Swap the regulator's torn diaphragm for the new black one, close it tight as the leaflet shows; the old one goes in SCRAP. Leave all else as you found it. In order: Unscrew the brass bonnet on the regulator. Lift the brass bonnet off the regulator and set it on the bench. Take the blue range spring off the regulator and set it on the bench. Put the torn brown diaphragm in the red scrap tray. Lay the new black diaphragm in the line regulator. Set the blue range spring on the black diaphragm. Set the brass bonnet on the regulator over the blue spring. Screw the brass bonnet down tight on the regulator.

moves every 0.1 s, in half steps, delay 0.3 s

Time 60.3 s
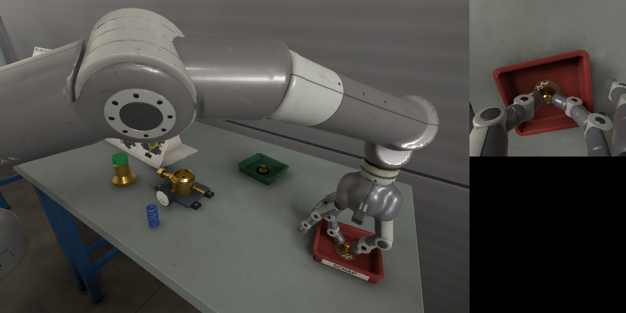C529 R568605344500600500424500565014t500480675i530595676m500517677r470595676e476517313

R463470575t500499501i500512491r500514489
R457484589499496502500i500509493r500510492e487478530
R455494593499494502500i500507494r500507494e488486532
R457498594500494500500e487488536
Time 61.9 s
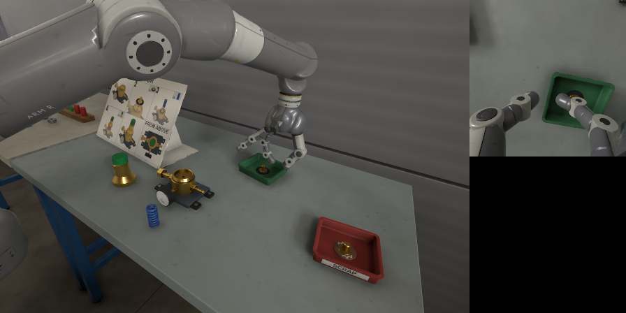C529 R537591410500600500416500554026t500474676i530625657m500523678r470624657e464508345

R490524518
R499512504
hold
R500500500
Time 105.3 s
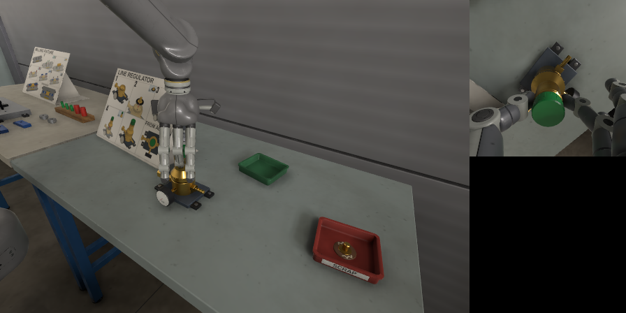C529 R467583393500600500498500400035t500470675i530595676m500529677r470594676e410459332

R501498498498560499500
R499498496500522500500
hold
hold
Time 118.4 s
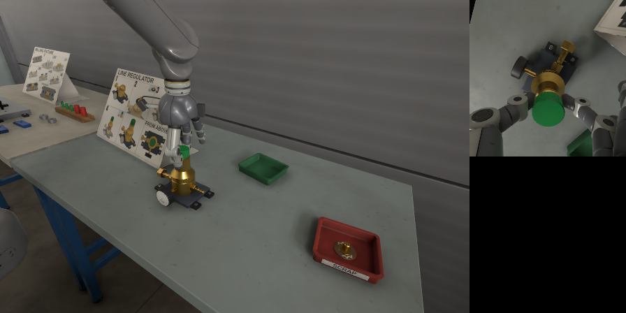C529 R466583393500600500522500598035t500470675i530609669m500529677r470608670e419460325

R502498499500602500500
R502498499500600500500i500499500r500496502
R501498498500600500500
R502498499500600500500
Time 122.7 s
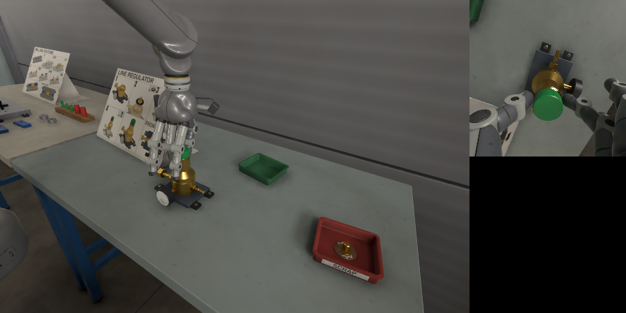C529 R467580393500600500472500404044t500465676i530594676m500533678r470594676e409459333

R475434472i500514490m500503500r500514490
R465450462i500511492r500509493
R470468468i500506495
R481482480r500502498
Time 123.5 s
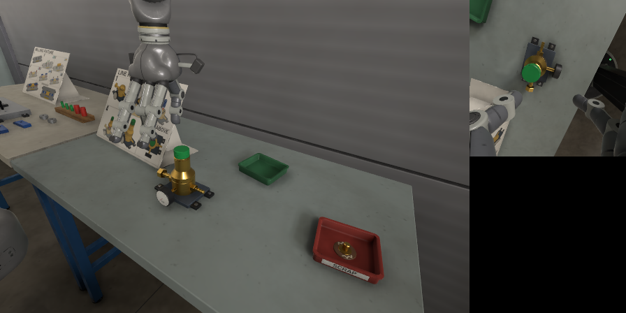C529 R459556385501600501471501404080t500448676i530622659m500550678r470624658e394454318

hold
hold
hold
hold
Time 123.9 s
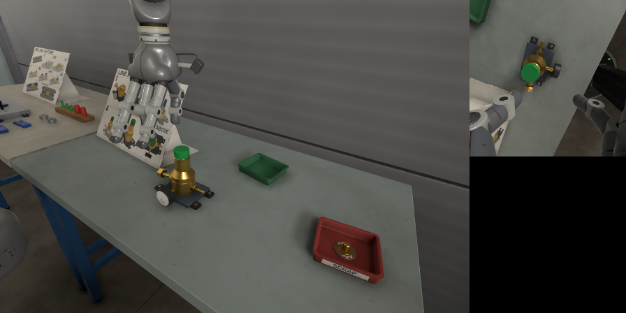C529 R459556384500600500471500404080t500448676i530622659m500550678r470622659e394454318

hold
hold
hold
hold
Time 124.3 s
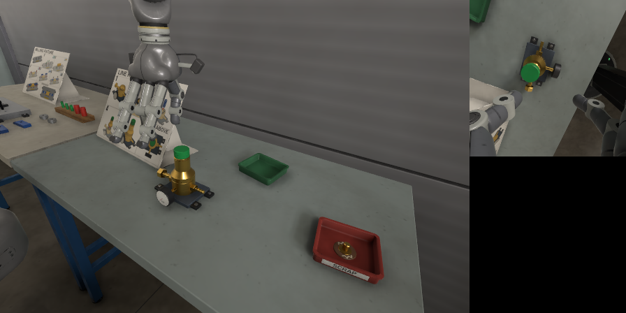C529 R459556385500600500471500404080t500448676i530622659m500550678r470622659e394454318

done
